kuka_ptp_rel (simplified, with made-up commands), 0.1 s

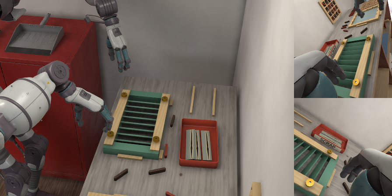R joints 83 60 -78 141 36 -85 78, 528 -156 174, -1 0 -100, 100 3 -1, 79, tips 21 8 153, 34 108 155, 9 108 155. L joints 78 83 -72 136 69 -46 13, 494 258 176, 0 0 -100, -72 70 0, 80, tips 21 -8 154, 34 -108 155, 9 -108 155. Torso joints 496. Base. Camera 986 -1156 1167, -19 76 -63, 97 24 -1

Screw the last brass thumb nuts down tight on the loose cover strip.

END
